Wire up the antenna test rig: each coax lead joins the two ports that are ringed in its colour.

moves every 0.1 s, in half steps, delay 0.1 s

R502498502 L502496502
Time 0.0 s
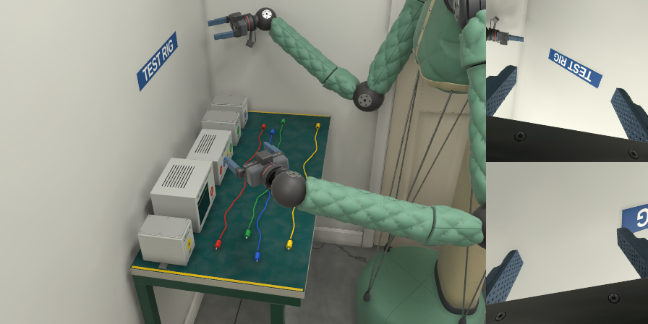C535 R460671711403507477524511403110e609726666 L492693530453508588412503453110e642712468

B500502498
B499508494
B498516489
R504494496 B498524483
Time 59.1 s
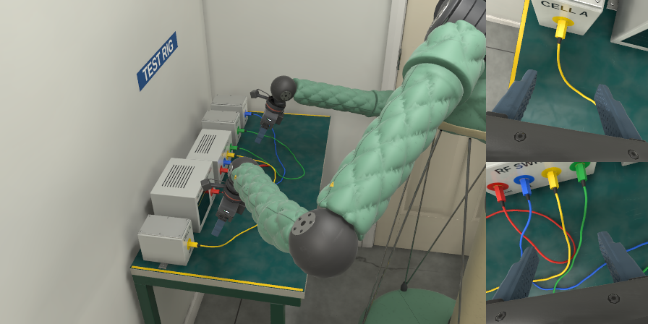C535 R502745632460591509522499598070e645726648 L473747519461591509522500598070e529654401

L537480509
L518490504
hold
hold
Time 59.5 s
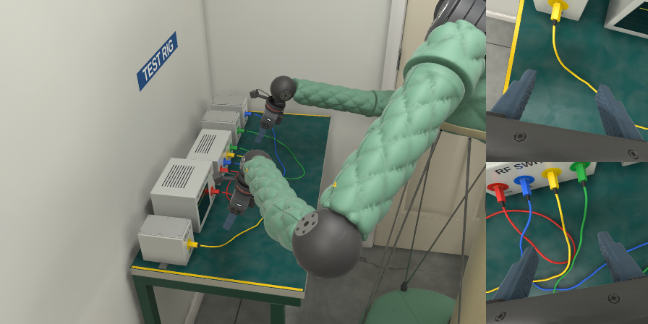C535 R502745632460591509522499598070e645726648 L477745520461592509522500598070e530653400

hold
hold
hold
hold
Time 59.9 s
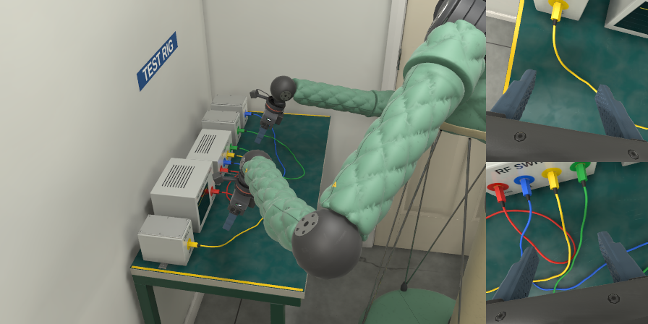C535 R502745632460591509522499598070e645726648 L477745520461592509522500598070e530653400

hold
hold
hold
hold
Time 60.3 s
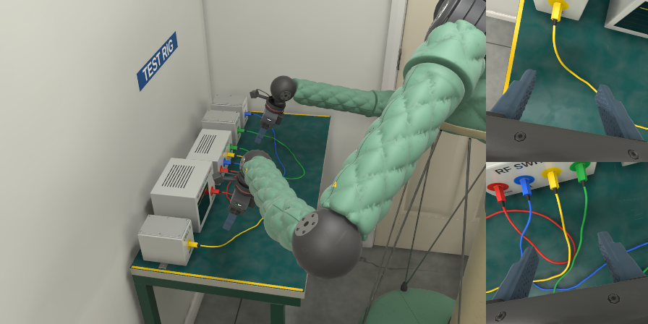C535 R502745632460591509522499598070e645726648 L477745520461592509522500598070e530653400

done
